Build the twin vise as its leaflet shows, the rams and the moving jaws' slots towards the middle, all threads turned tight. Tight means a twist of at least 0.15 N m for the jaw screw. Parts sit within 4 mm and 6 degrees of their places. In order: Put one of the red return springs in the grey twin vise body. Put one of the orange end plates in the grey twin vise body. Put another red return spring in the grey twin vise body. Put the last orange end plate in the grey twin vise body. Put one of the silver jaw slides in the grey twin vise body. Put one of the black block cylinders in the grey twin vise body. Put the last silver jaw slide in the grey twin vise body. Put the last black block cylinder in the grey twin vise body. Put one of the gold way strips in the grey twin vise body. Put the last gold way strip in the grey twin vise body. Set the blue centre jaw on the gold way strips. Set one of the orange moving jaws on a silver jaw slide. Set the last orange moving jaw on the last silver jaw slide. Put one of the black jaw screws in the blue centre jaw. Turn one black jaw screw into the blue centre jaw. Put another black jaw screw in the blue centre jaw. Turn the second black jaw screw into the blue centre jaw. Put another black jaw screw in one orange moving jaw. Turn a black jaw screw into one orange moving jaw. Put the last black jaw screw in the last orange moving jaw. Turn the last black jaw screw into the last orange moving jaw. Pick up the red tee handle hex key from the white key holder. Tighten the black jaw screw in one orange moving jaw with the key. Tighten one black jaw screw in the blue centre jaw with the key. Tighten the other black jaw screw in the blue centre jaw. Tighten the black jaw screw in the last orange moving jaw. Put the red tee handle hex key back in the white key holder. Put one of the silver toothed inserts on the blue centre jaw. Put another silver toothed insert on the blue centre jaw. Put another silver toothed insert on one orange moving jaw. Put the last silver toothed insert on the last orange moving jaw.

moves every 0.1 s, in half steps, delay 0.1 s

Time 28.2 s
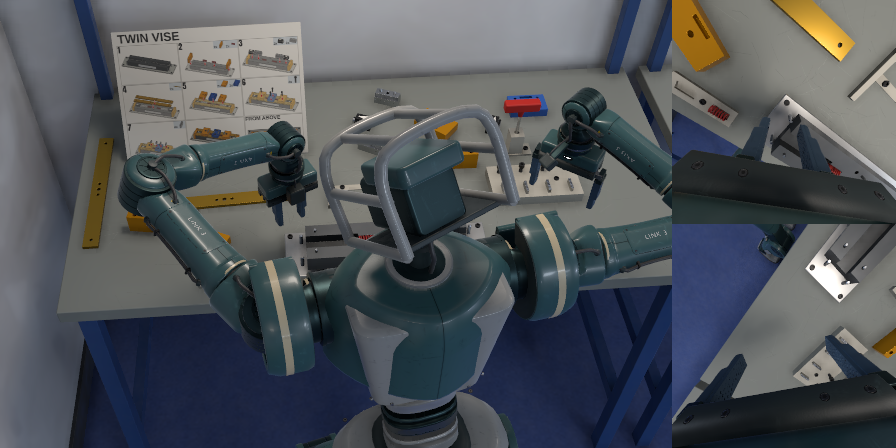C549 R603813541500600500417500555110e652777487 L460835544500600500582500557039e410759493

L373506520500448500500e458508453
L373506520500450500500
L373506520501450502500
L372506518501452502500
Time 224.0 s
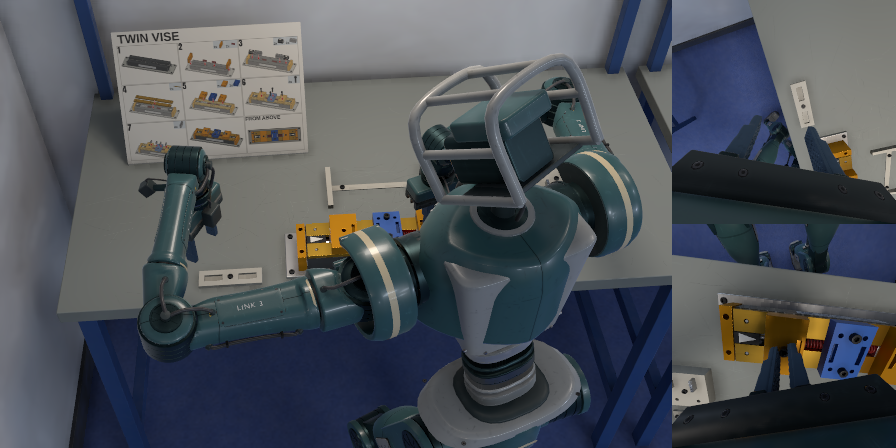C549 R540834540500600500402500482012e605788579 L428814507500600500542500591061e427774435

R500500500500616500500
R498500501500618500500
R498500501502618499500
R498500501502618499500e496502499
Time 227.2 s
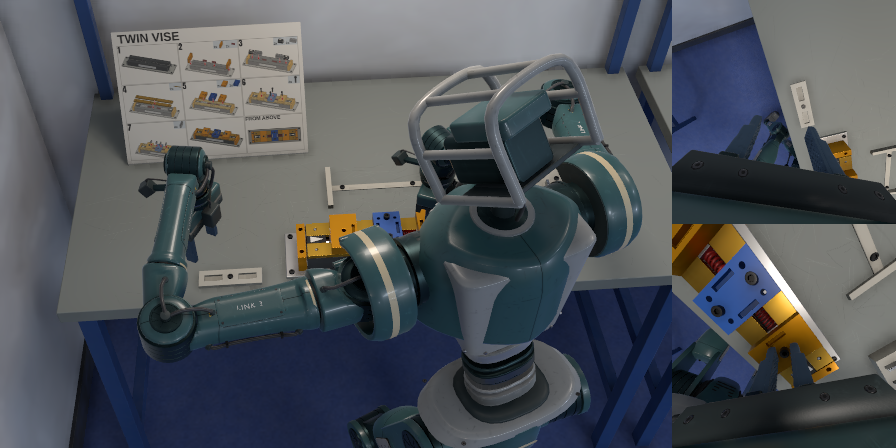C549 R540834540500600500515500599018e605788578 L428814507500600500542500591061e427774435

R500500500500380500500
R500500500500380500500
R500500500498382501500
R500500500498380501500
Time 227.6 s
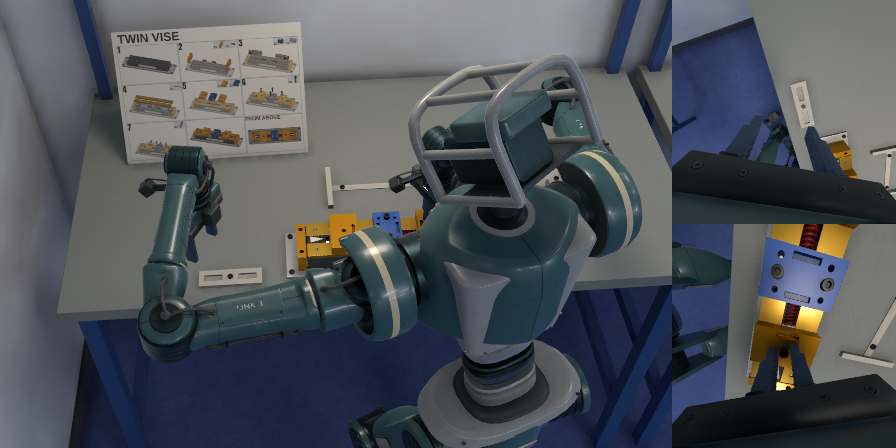C549 R540834540500600500432500574018e605787579 L428814507500600500542500591061e427774435

R500500500500380500500
R500500500500380500500
R500500500500382500500
R501500502500382500500
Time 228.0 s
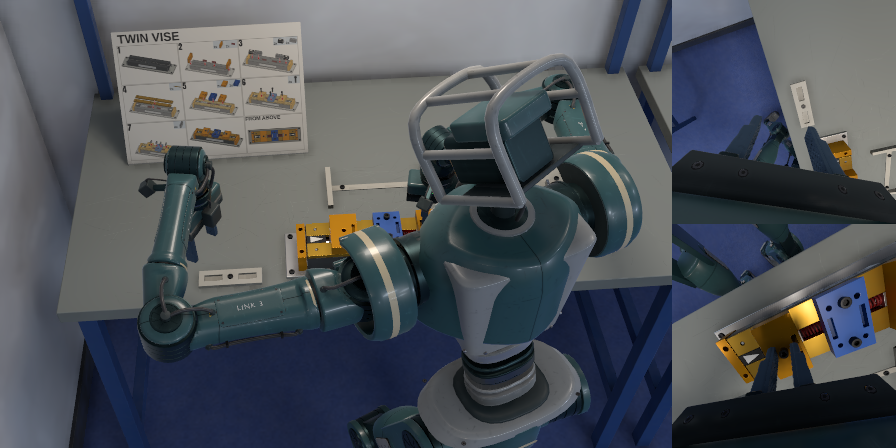C549 R540834540500600500400500493018e605785579 L428814507500600500542500591061e427774435

R500500500500380500500
R500500500499380498500
R500500500499380498500
R500500500500382500500
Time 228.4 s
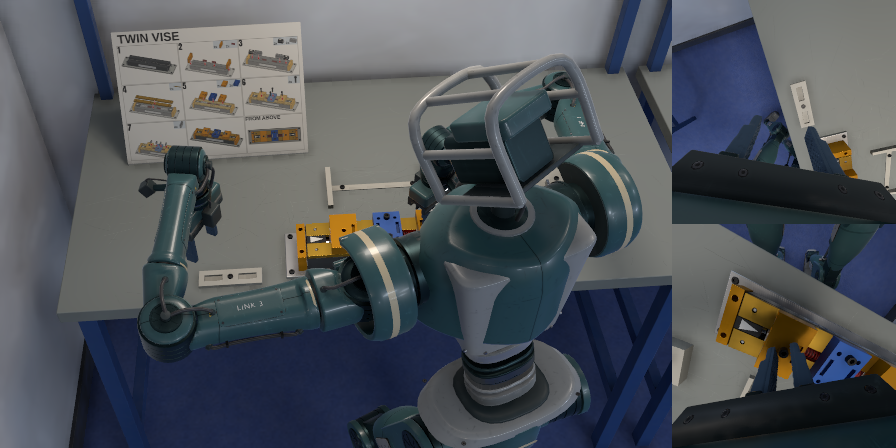C549 R540834540500600500444500417018e605784579 L428814507500600500542500591061e427774435

R500500500500382500500
R500500500500380500500
R500500500500388500500
R500500500500430500500
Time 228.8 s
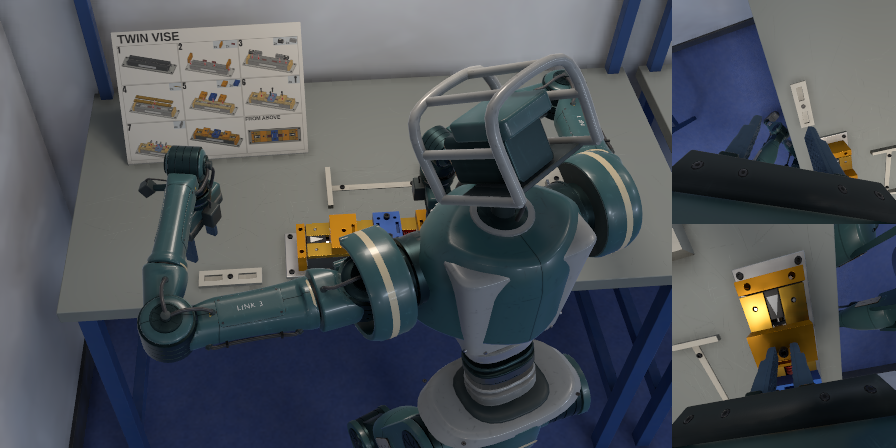C549 R540834540500600501527501404018e605783579 L428814507500600500542500591061e427774435

hold
R500500500500496500500
hold
hold
R500500500500550500488e502494501
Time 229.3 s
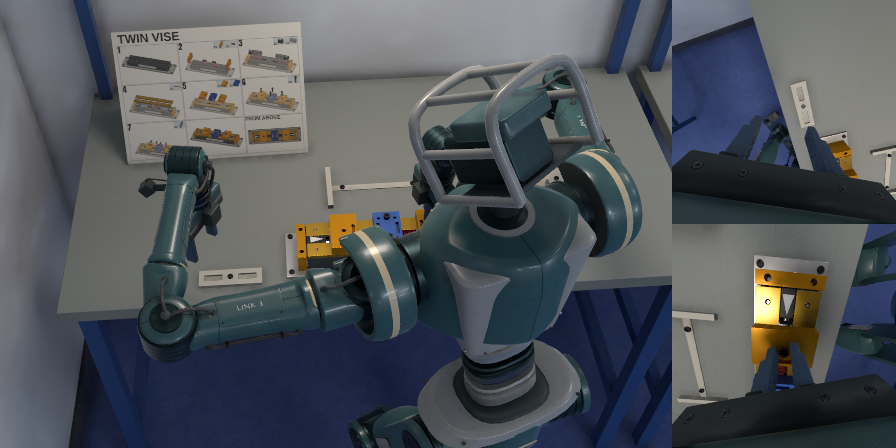C549 R540834540500600501537501407018e605783579 L428814507500600500542500591061e427774435

R500500500500600500500
R500500500500618500500
R500500500500620500500
R500500500500620500500
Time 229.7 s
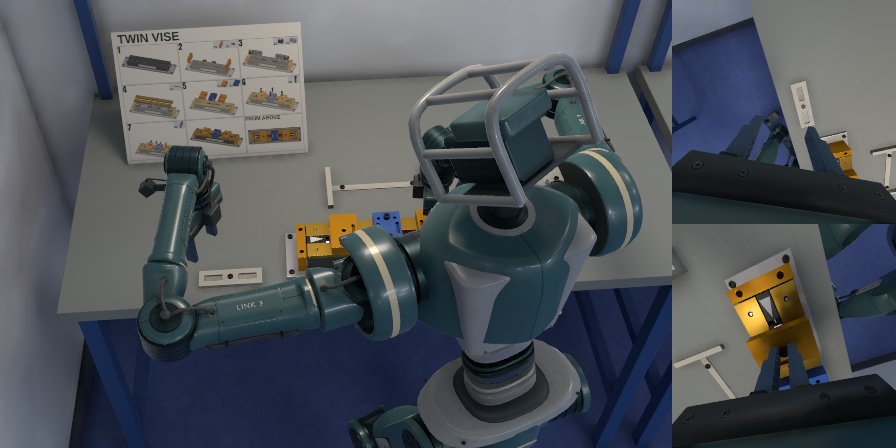C549 R540834540500600501469500405012e605783579 L428814507500600500542500591061e427774435

R500500500500620500500
R500500500500620500500
R500500500500620500500
R500500500502620499500e498500501
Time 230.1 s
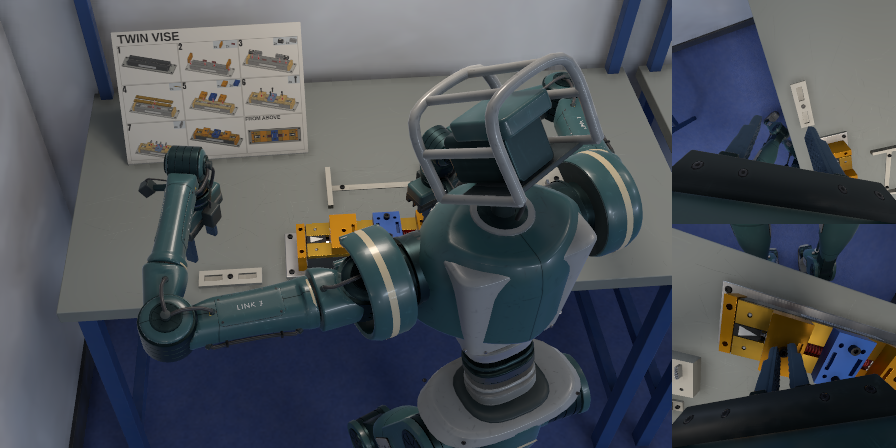C549 R540834540500600500406500465012e605785579 L428814507500600500542500591061e427774435

R500500500502620499500
R500500500500620500500
R500500500501620502500
R499500498502620501500
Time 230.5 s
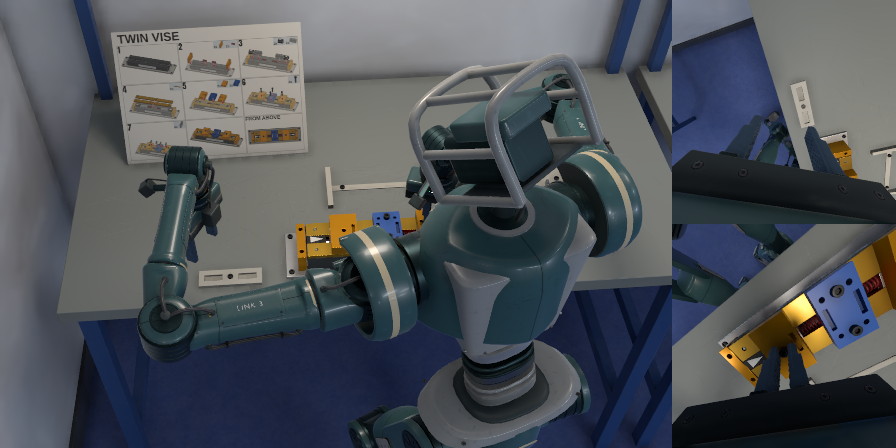C549 R540834540500600500414500552012e605786579 L428814507500600500542500591061e427774435

R498500501500620500500
R498500501500620500500
R498500501500618500500
R498500501502618501500e500502500
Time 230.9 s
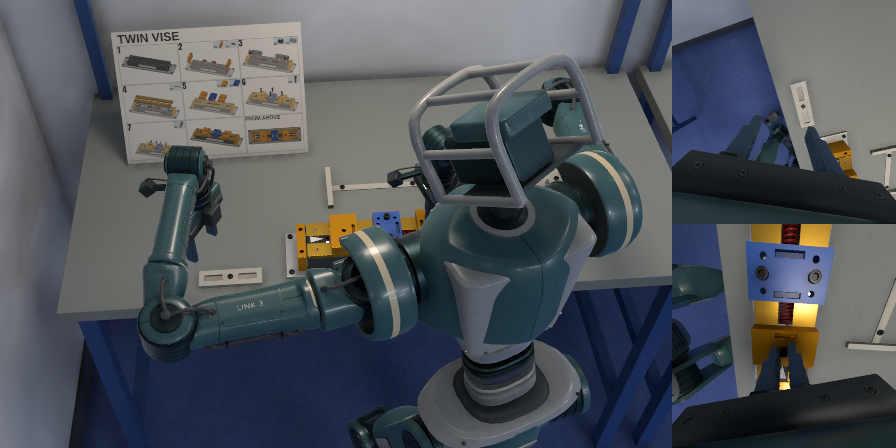C549 R540834540500600500487500599012e605788578 L428814507500600500542500591061e427774435

R498500501502620501500
R498500501500620500500
R498500501500620500500
R498500501502620499500
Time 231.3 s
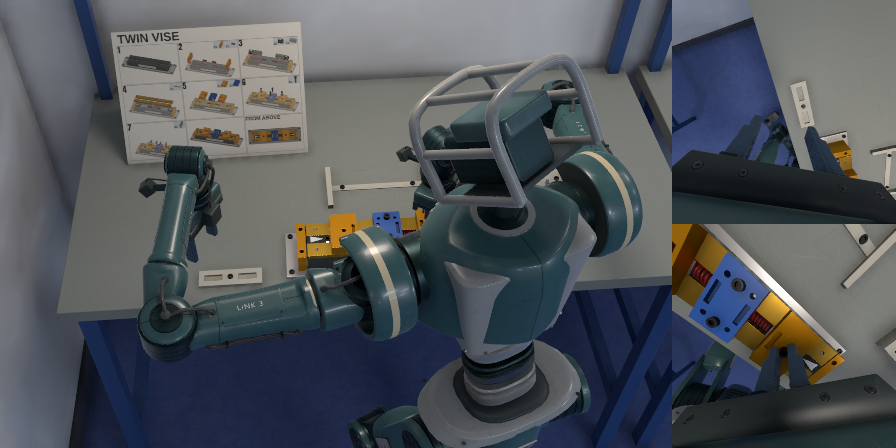C549 R540834540500600500569500572012e605790578 L428814507500600500542500591061e427774435

R498500501502620499500
R500500500502620499500
R500500500501620502500
R500500500501620502500e499502498
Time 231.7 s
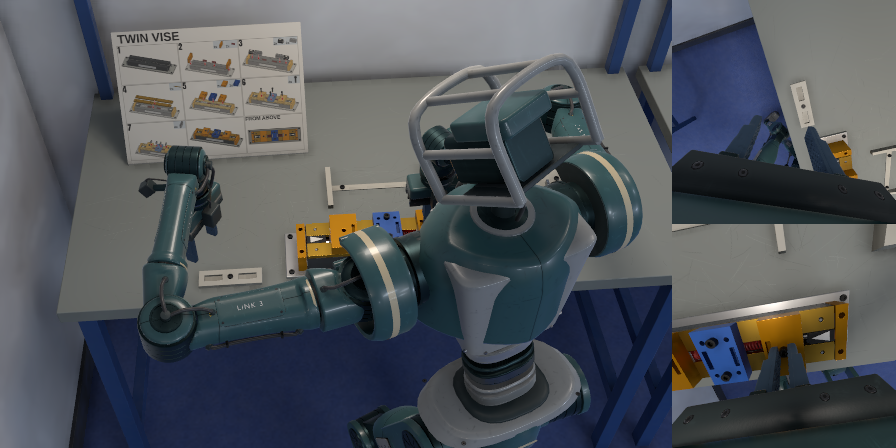C549 R540834540500600500600500491012e605793578 L428814507500600500542500591061e427774435

R500500500500612500500
R500500500500570500500
hold
hold
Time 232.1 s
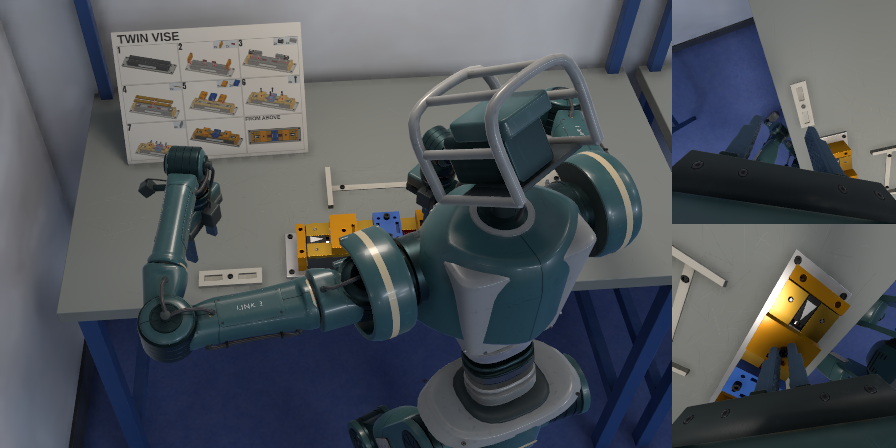C549 R540834540500600500574501433012e605793578 L428814507500600500542500591061e427774435

hold
R500500500500450500510
R500500500500400500506
R500500500500382500500
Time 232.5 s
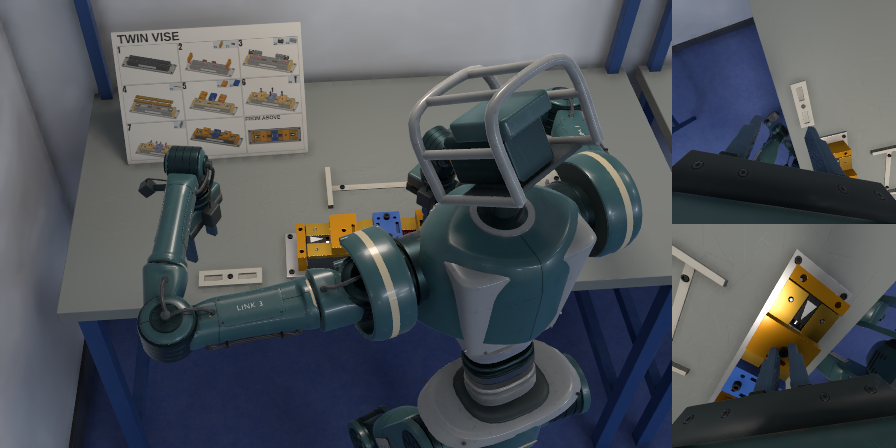C549 R540834540500600500589501454021e605792578 L428814507500600500542500591061e427774435

R500500500499382498500
R500500500499382498500
R500500500500380500500
R500500500500380500500
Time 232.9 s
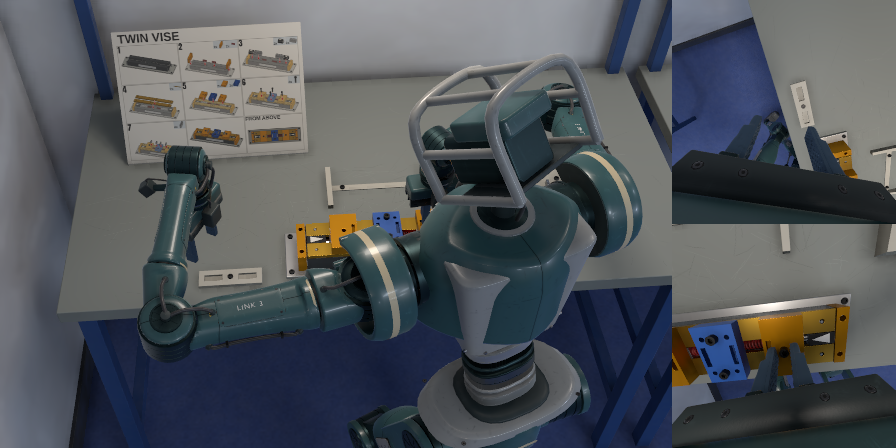C549 R540834540500600500592500539018e604790578 L428814507500600500542500591061e427774435

R500500500500380500500
R500500500498380501500
R500500500498382501500
R500500500500382500500
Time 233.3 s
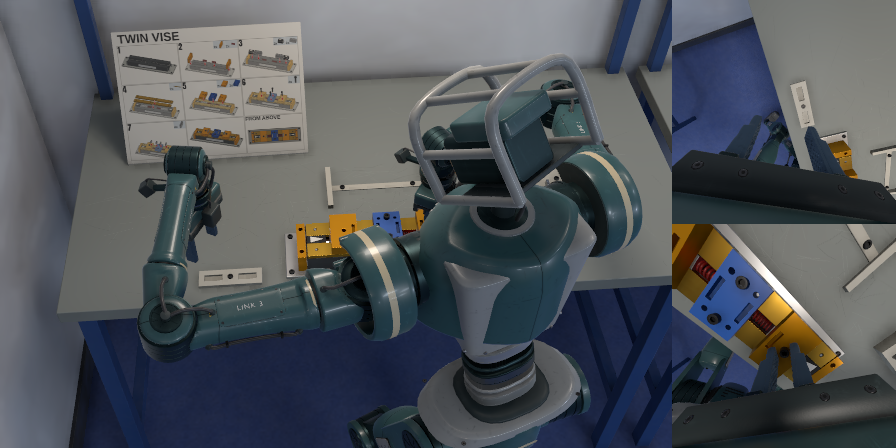C549 R540834540500600500526500597018e605788578 L428814507500600500542500591061e427774435

R500500500500380500500
R500500500500380500500
R500500500498380501500
R500500500498380499500
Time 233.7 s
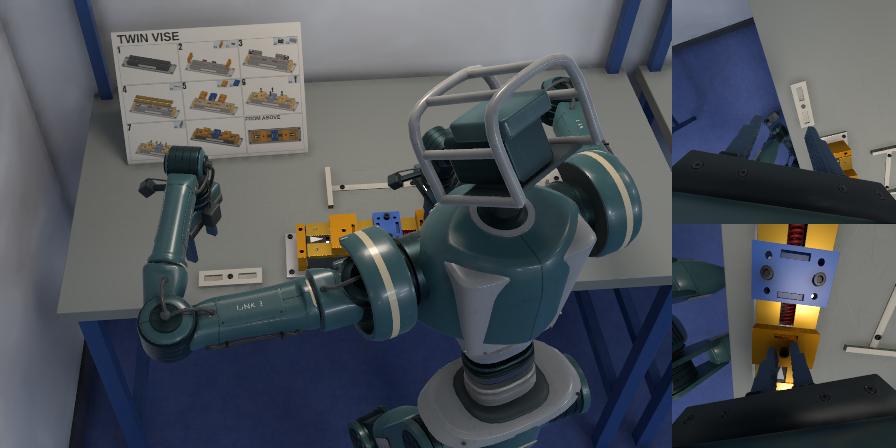C549 R540835540500600501441499581018e605787579 L428814507500600500542500591061e427774435

R500500500500380500500
R500500500500380500500
R500500500500382500500
R500500500500382500500
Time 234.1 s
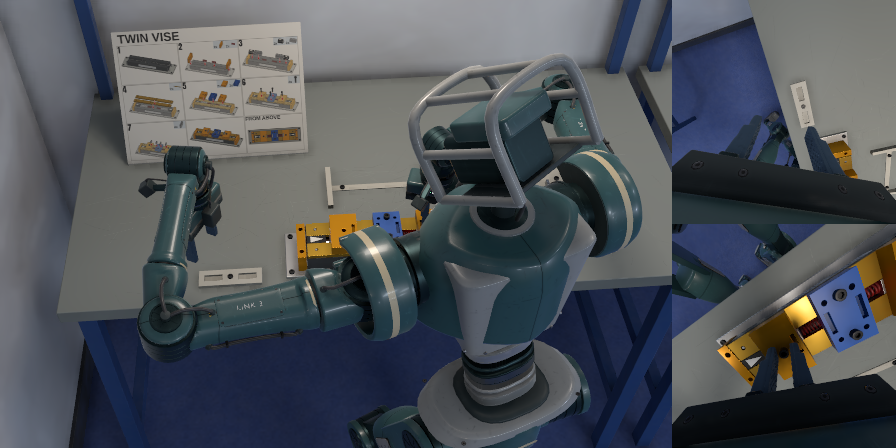C549 R540834540500600501400500504018e605785579 L428814507500600500542500591061e427774435

R500500500500380500500
R500500500499380498500
R500500500499380498500
R500500500500380500500
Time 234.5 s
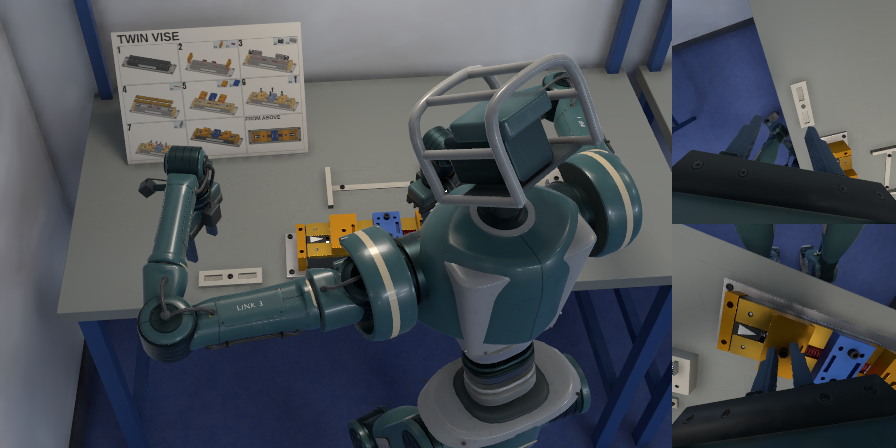C549 R540835540500600501434501425018e605784579 L428814507500600500542500591061e427774435

R501498502498380501500
R501498502500380500500
R500500500500390500500
R499502498500430500500
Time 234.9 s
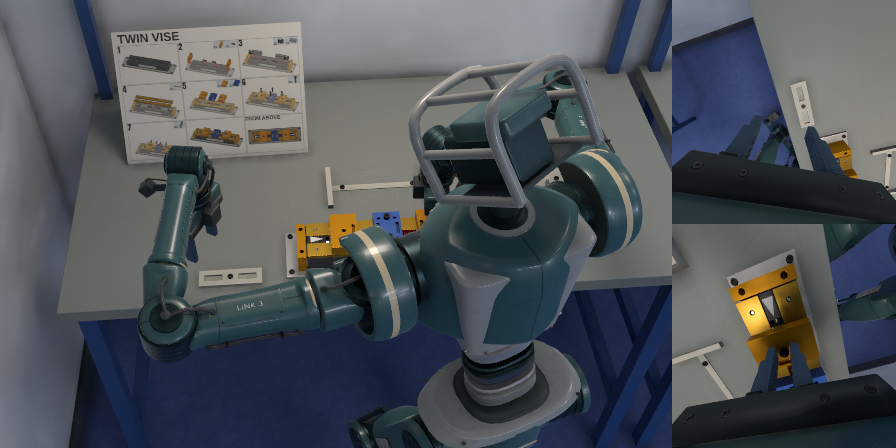C549 R540834540500600501517501402018e605783579 L428814507500600500542500591061e427774435

hold
R500500500
hold
R500500500500508500488
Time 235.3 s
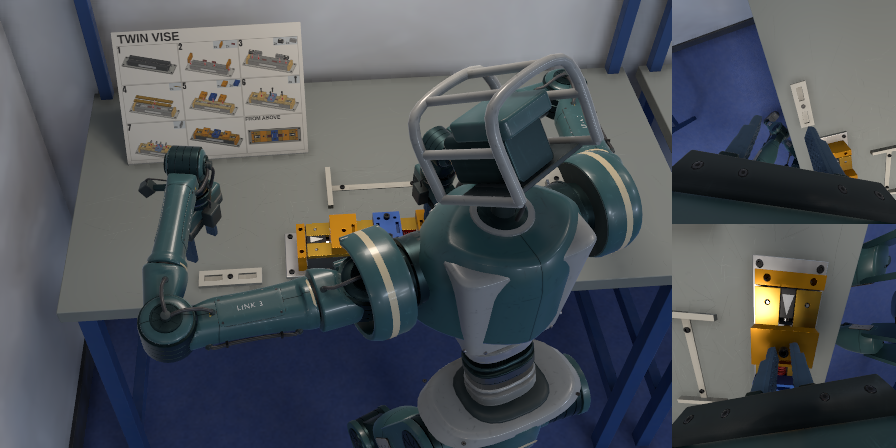C549 R540834540500600501537501407018e605783579 L428814507500600500542500591061e427774435

R500500500500550500500
R500500500500594500500e500500500
R500500500500614500500
R500500500500620500500
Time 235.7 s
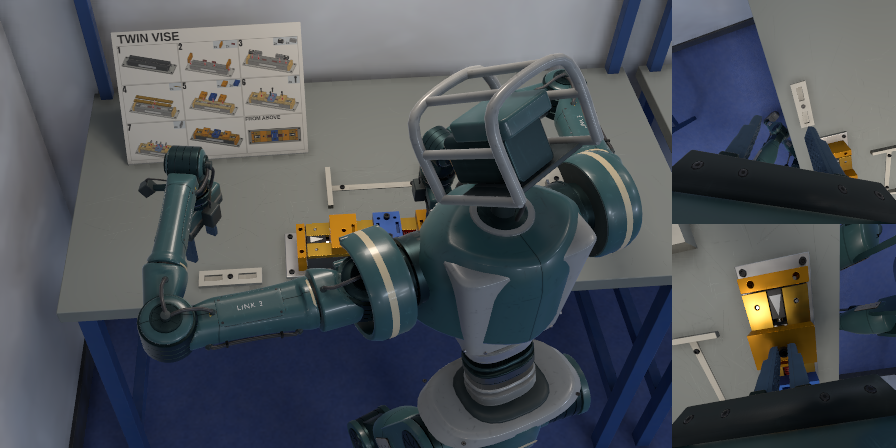C549 R540834540500600501491501400012e605783579 L428814508500600500542500591061e427774435

R500500500500620500500
R500500500500620500500
R500500500500620500500e500500500
R500500500500620500500
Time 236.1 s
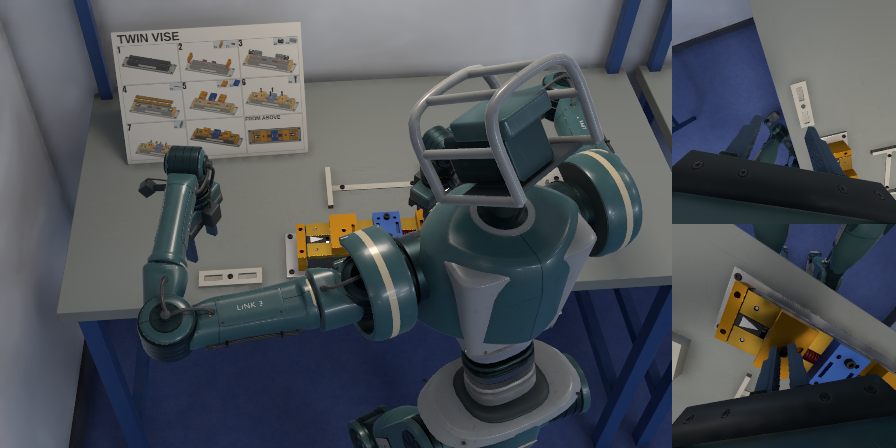C549 R540835540500600500416500445012e605784579 L428814507500600500542500591061e427774435

R500500500500620500500
R500500500500620500500
R499500498502618499500
R499500498502620499500
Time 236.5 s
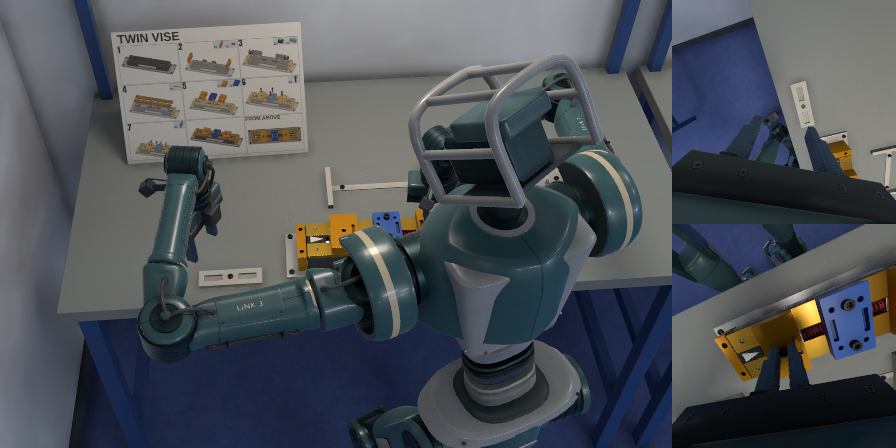C549 R540835540500600500405500531012e605786579 L428814507500600500542500591061e427774435

R500500500500620500500
R500500500501620502500
R498500501500620500500
R498500501500620500500
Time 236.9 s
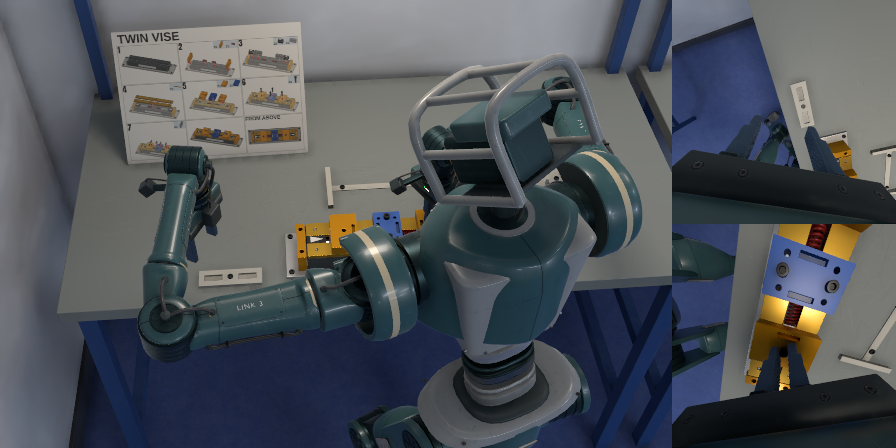C549 R540835540500600500465500594012e605788579 L428814507500600500542500591061e427774435

R498500501502618499500e498502501
R498500501502618501500
R498500501502620501500
R498500501500620500500
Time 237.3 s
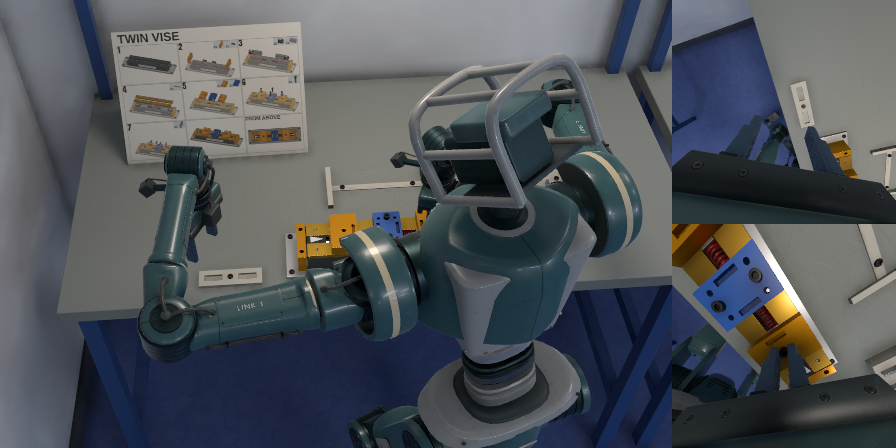C549 R540835540500600500551500586012e605789578 L428814507500600500542500591061e427774435

R498500501500620500500
R500500500502620499500
R500500500502620499500
R500500500502618499500
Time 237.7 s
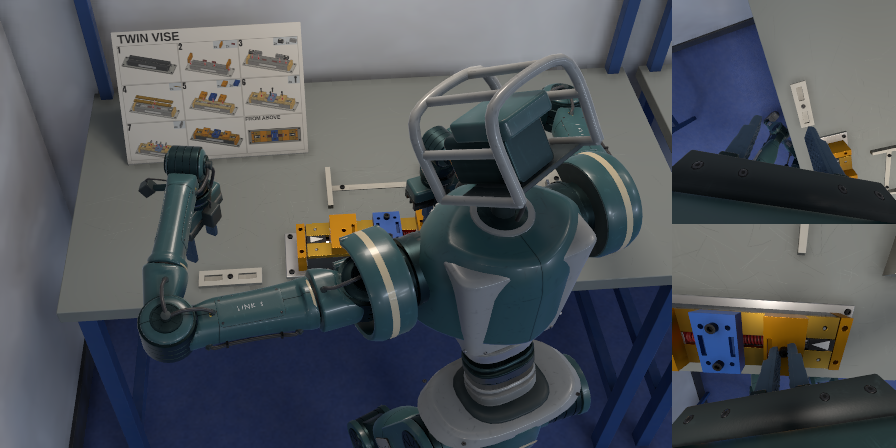C549 R540835540500600500599500514012e605792578 L428814507500600500542500591061e427774435

R500500500500620500500e499504498
R500500500500612500500
R500500500500570500500
hold
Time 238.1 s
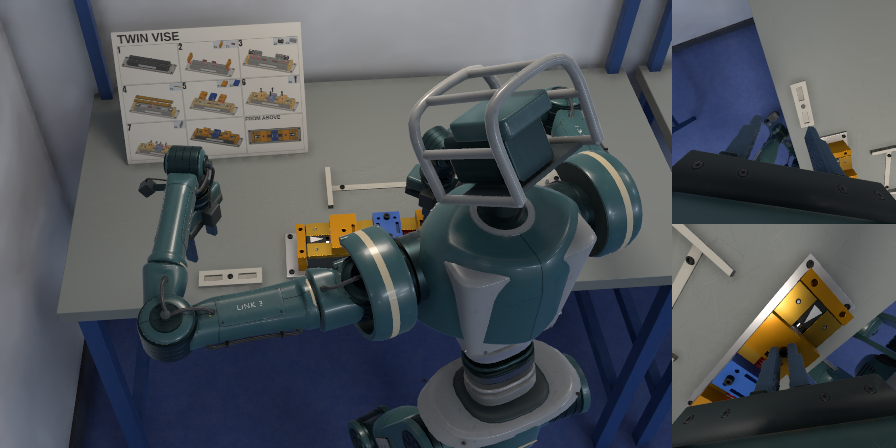C549 R540835540500600500577500436012e605793578 L428814507500600500542500591061e427774435

R500500500500504500500
hold
hold
R500500500500450500510
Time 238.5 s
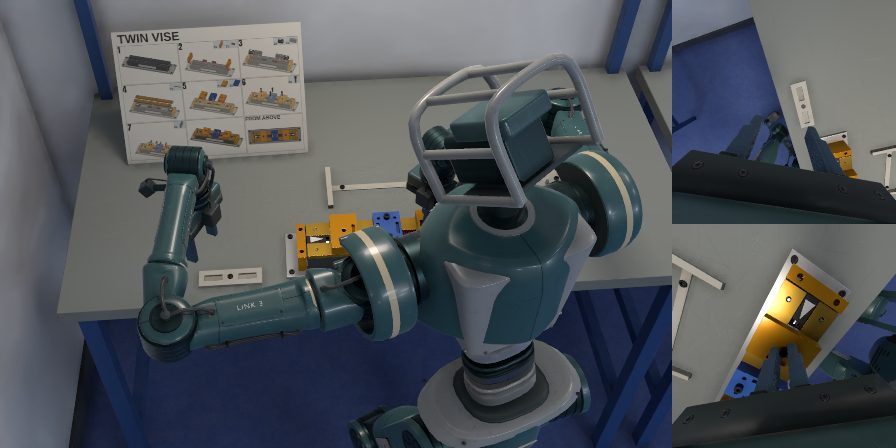C549 R540835540500600500574500433012e605793578 L428814507500600500542500591061e427774435

R500500500500400500506
R500500500500382500500
R500500500500380500500
R500500500500380500500
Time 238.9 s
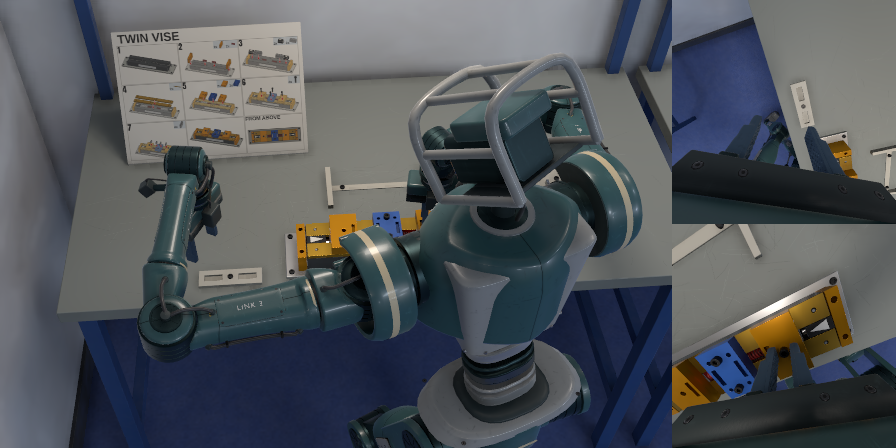C549 R540835540500600500600500507018e604791578 L428814507500600500542500591061e427774435

R500500500500380500500
R500500500500380500500
R500500500498380501500
R500500500498382501500
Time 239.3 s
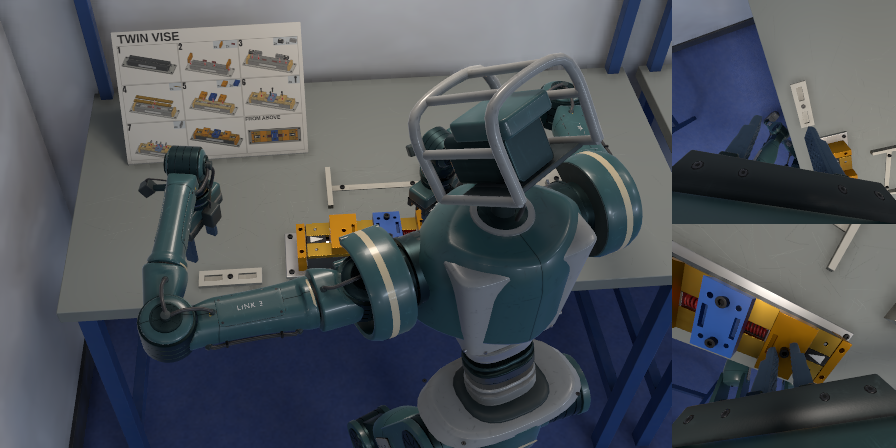C549 R540835540500600500556500583018e605789578 L428814507500600500542500591061e427774435

R500500500500382500500
R500498500500380500500
R500498500500380500500
R500500500500382500500
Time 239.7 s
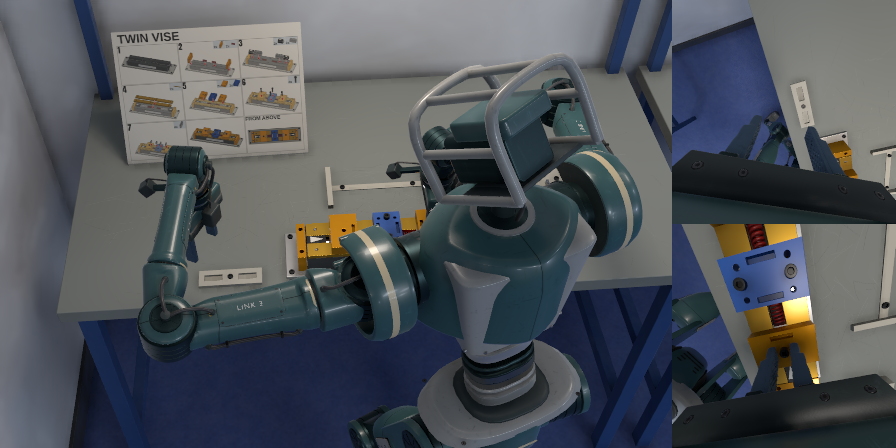C549 R540835540500600501471499596018e605787579 L428814507500600500542500591061e427774435

R500502500500380500500
R500500500499380498500
R500500500499380498500
R500500500498380501500
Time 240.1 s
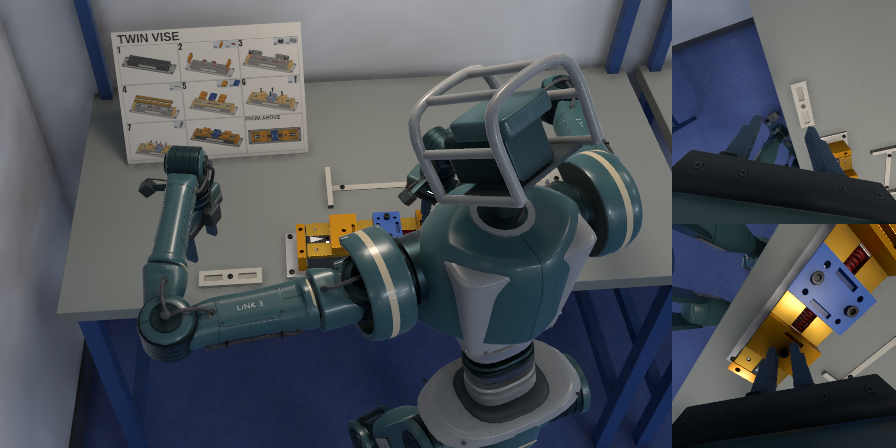C549 R540835540500600501407500537018e604786579 L428814507500600500542500591061e427774435

R500500500498382501500
R500500500500382500500
R500500500500380500500
R500500500500380500500
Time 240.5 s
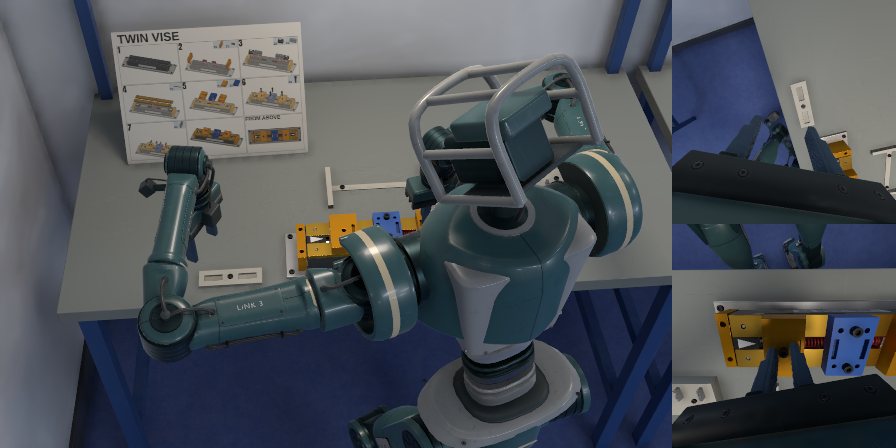C549 R540835540500600500413500451018e605785579 L428814507500600500542500591061e427774435

R500500500500380500500
R500498500500380500500
R500498500499380498500
R500500500499382498500
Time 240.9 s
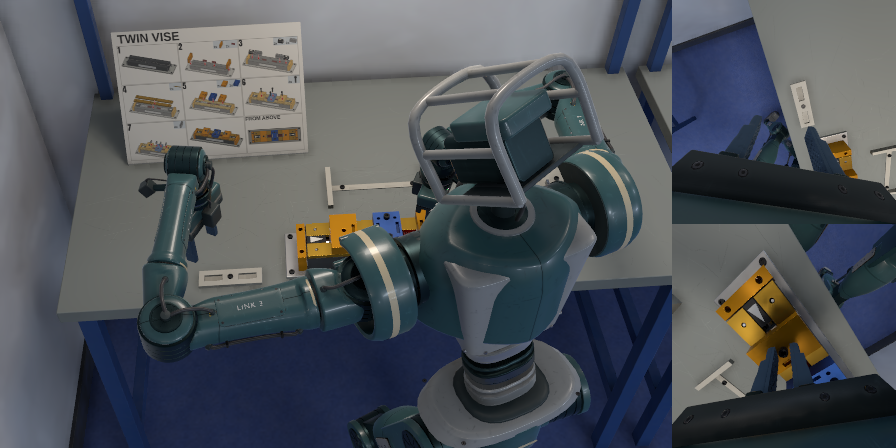C549 R540834540500600500485500401018e605783579 L428814507500600500542500591061e427774435

R500502500500390500500
R500500500500430500500
R500500500500474500500
hold
